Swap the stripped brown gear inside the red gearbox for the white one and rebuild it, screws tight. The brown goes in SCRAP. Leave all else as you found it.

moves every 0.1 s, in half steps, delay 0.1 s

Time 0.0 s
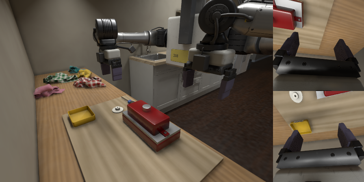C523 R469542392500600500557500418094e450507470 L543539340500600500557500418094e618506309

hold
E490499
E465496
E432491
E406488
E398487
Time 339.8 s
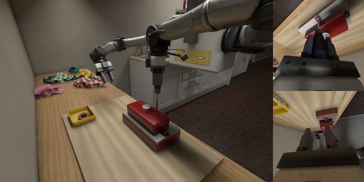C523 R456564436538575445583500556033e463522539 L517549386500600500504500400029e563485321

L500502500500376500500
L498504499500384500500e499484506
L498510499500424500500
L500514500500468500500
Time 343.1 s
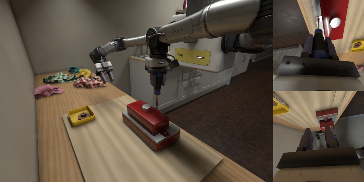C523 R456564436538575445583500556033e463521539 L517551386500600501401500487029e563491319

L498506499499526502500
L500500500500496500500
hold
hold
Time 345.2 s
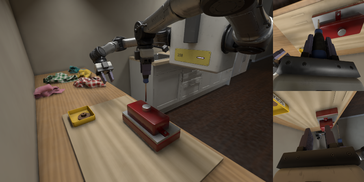C523 R456563436538575445583500556033e463522539 L505545409500600500535500406029e543476342

L461500501500388500500e490478526
L457500479500386500500e500476516
L456500464499388502500e505480507
L458502461499394502500e505486503
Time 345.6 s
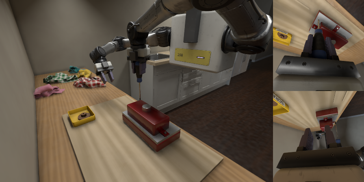C523 R456564436538575445583500556033e463522539 L496545408501600500592499460029e543472346

L463504464499402502500e503486506
L474506477500426500500e501490507
L484506487500452500500
L494502494500476500500
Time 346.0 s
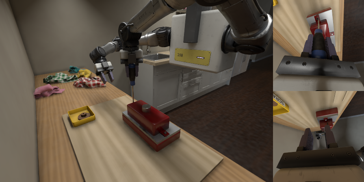C523 R456564436538575445583500556033e463521539 L490546402500600500598500520029e543470347

hold
L500500500500498500500
hold
L500500500
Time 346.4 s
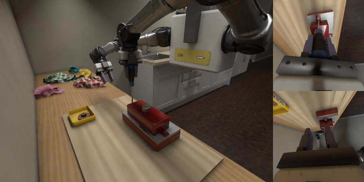C523 R456564436538575445583500556033e463521539 L489546401500600500596500527029e543470347

hold
L500504500
L500508500
L500512500
L500512500
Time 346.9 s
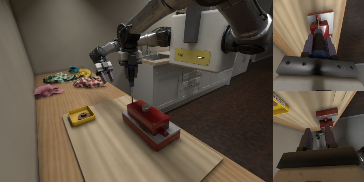C523 R456564436538575445583500556033e463521539 L489547401500600500596500527029e542470347

L500512500
L500512500
L500510500
L500508500
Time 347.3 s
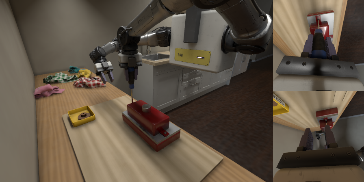C523 R456564436538575445583500556033e463521539 L489550401500600500596500527029e542472347

L500506500
hold
hold
L502506501500548500500
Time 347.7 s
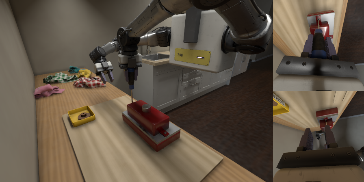C523 R456564436538575445583500556033e463521539 L489550401500600500596500527029e541472347

L502506501500598500500e498526483
L501506498500624500500
L501506498500626500500e499534481
L501506498500626500500
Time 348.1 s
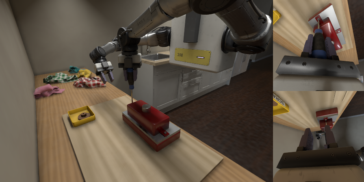C523 R456564436538575445583500556033e463521539 L489550401500600500593500463029e541477344

L501506498500626500500e499530486
L501504498501626498500
L501504498501626498500e497528489
L501504498500626500500
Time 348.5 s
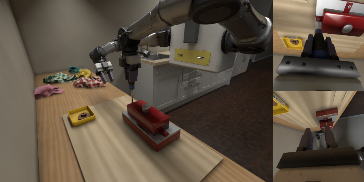C523 R456563436538575445583500556033e463522539 L489550401500600500531500405029e541483341

L501504498500626500500e498524492
L501504498500626500500
L501504498498626499500
L501504498498626499500e498522495
